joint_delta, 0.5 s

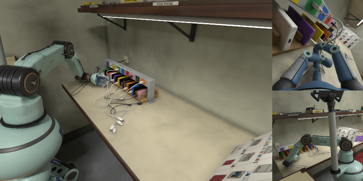R joints -48 73 68 97 -99 52, 516 255 51, 59 -80 -3, -80 -59 9, 11, tips 0 29 103, 5 -2 142, -5 -3 142. Torso joints 287. Base. Camera 1 -731 536, 55 69 -46, 79 -62 1

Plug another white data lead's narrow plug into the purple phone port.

R503506487496502493506t500501500i486497491m515497491 B500500500
